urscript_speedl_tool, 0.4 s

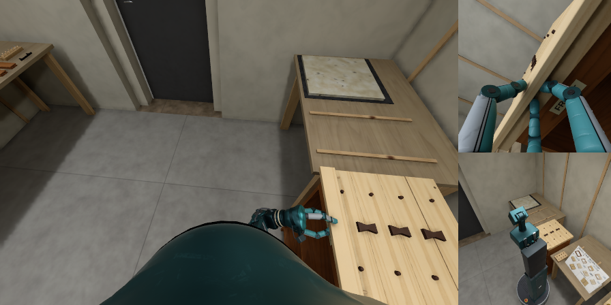R 358 703 190, 99 0 -13, 0 100 0, 29, tips 0 -24 153, 15 9 153, -23 13 152. Base. Camera 798, 0 82 58, 100 0 0

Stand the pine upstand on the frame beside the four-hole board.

speedl(in_tool([0.000, 0.000, 0.000, 0.00, 0.00, 0.00]), a=5)
rq_move(220)
set_thumb([0.000, 0.000, 0.000])
set_index([-0.007, -0.005, 0.002])
set_middle([0.007, -0.003, 0.001])
set_base([0.000, 0.000, 0.000])
